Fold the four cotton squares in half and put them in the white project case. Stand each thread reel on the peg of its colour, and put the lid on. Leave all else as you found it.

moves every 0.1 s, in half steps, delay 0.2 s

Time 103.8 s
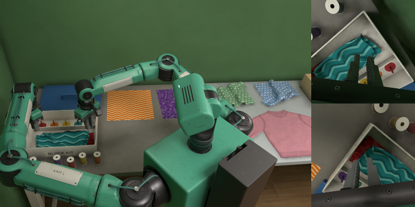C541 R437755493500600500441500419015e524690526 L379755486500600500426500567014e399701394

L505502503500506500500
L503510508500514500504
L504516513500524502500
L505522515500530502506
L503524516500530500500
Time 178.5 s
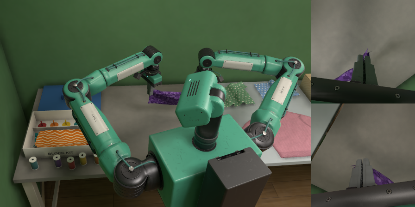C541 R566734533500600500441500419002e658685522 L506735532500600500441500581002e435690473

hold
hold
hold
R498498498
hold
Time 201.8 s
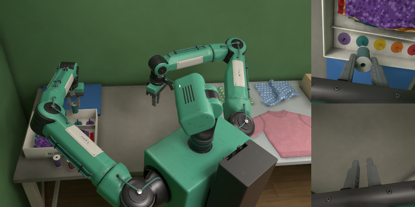C541 R513737518500600500449500414015e600679549 L415754525500600500400500491028e419684432

L502508498
L502520500
L502532502
L502536502
L502534502
L502528500
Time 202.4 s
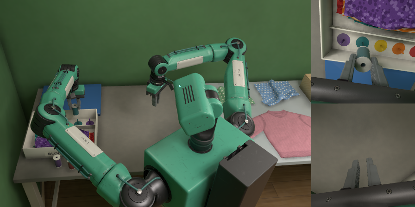C541 R513737518500600500449500414015e600679549 L415758525500600500400500491028e419686432

L502520498
L502516498
L502516498e506506509
L502516498e506506509
L500512498e503512508
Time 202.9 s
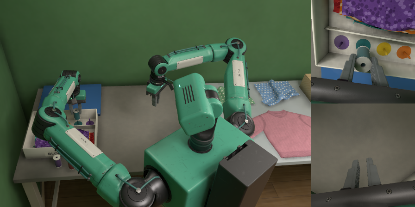C541 R513737518500600500449500414015e600679549 L416766526500600500400500491028e419690433

L499508496
L499502496
hold
hold
L502502498
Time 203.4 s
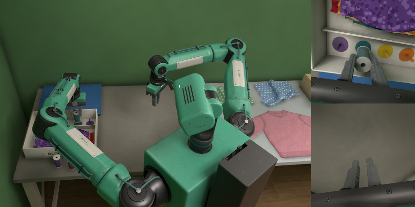C541 R513737518500600500449500414015e600679549 L416769525500600500400500491028e419691434

L502508498
L500512498
L500514498
L502516498
L502516498
L500514498
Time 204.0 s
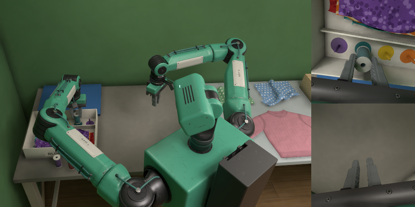C541 R513737518500600500449500414015e600679549 L416772526500600500400500491028e419693434

L500508498
L502502498
hold
hold
hold
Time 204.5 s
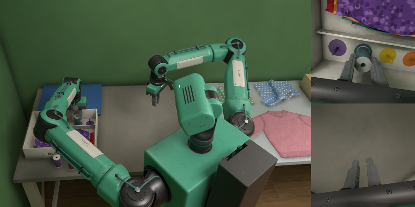C541 R513737518500600500449500414015e600679549 L416776526500600500400500491028e419695435

L500498498500500500512
hold
hold
hold
hold
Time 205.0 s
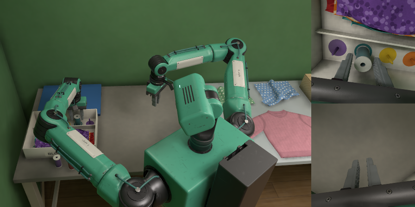C541 R513737518500600500449500414015e600679549 L416776526500600500400500491040e419695435

hold
L499492496
L499482496
L502468498
L502458498
L501450494e504476499
L500446490e503470493
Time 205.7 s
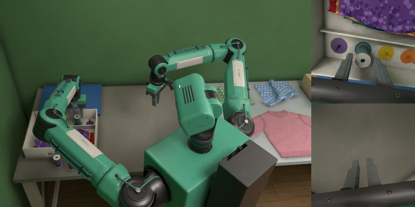C541 R513737518500600500449500414015e600679549 L416771526500600500400500491040e419693434

L498448476
L495456458500500500503
L489468439
L487478425
L485488415e467480429
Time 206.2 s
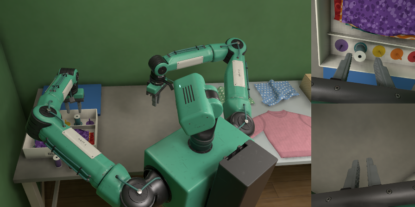C541 R513737518500600500449500414015e600679549 L415758519500600500400500491043e416685428

L486496409e468482424
L487500407
L487502407
L487504407
L487504407e481498418
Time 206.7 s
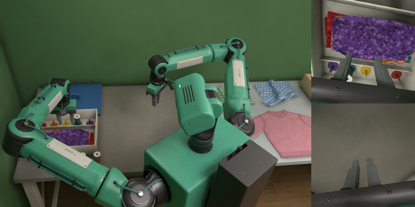C541 R513737518500600500449500414015e600679549 L410756495500600501400500491043e407679406

L485502407e485498417
L488502409e488506419
L489504417e491510426
L489504429e495510438
L493502450
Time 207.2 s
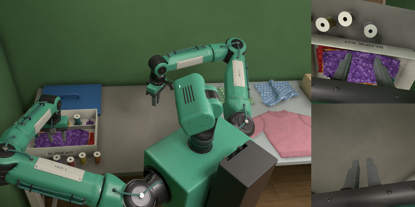C541 R513737518500600500449500414015e600679549 L406758470500600501400500491043e401679381

L497500470
L500498486
hold
hold
hold
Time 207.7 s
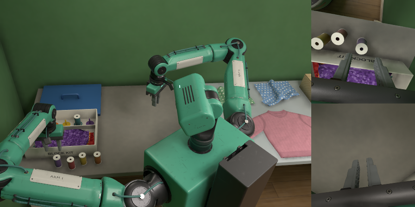C541 R513737518500600500449500414015e600679549 L405758460500600500400500490043e401681368

hold
L504510499
L504526499
L504542499
L504552499
L504550499
L502542500
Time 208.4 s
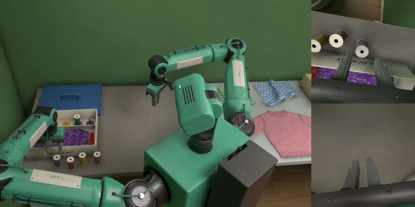C541 R513737518500600500449500414015e600679549 L405764460500600500400500491043e400683370

L502532500e494528511
L502522498e495526505
L502510498e497516505
hold
hold
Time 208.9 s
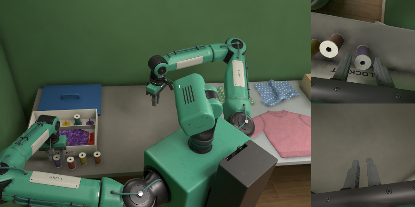C541 R513737518500600500449500414015e600679549 L405775460500600500400500491043e398690371

hold
hold
L502498500500500500496
hold
L502498498500500500496
hold
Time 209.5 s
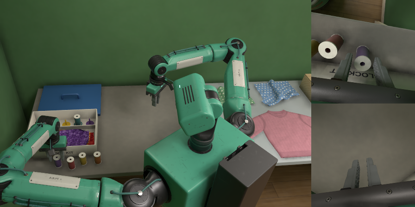C541 R513737518500600500449500414015e600679549 L405775460500600500400500491039e398690371

L502498500500500500496
hold
L502498500500500500496
hold
L502498498500500500496
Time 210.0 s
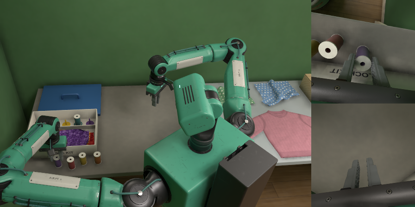C541 R513737518500600500449500414015e600679549 L405775460500600500400500491031e398690371

hold
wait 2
L502490500
L502480500
L502466500
L502454500
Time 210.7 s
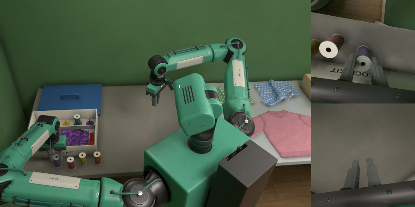C541 R513737518500600500449500414015e600679549 L405774460500600500400500491028e398690371

L502442500
L505436503e506474501
L509440517e507470515
L514448532
L522460553
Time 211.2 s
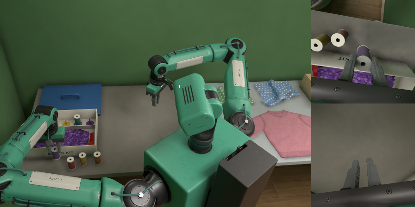C541 R513737518500600500449500414015e600679549 L406760461500600500400500490028e399686369

L526472568
L531484582e511486587
L534492587e516488593
L536496589e521492594
L536498589
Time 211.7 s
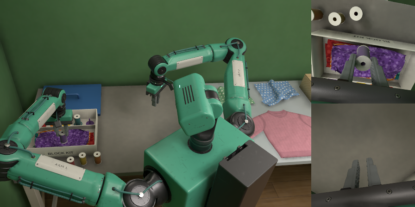C541 R513737518500600500449500414015e600679549 L412752479501600499400500490028e402680385

L534500589
L534500589
L534500589e537508591
L534500587e542508588
L532506580e541516582
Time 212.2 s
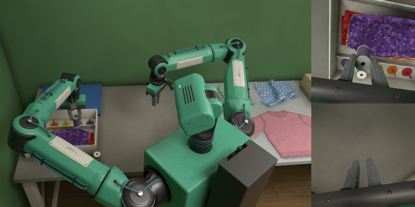C541 R513737518500600500449500414015e600679549 L422753505501600499400501490028e408680411

L527512570
L520514553
L515516538
L510514523
L506508511
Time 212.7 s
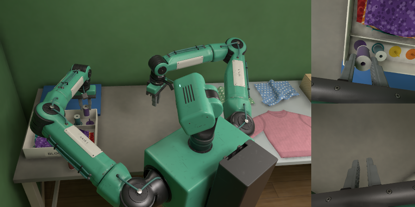C541 R513737518500600500449500414015e600679549 L429756524501600499400501490028e419684431

L500502502
L500500498
hold
hold
L502506498
L502514498
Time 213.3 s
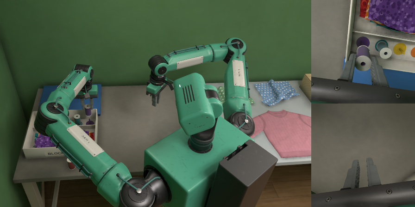C541 R513737518500600500449500414015e600679549 L430758527500600500400500491028e421686435

L500522500
L500526500
L502524498e503512506
L502520498e505508507
L502516498
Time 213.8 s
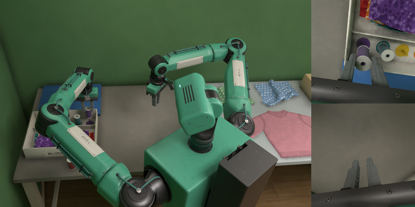C541 R513737518500600500449500414015e600679549 L430763527501600500400501491028e421689435

L500518498
L499520496
L499522496
L500522498
L500520498
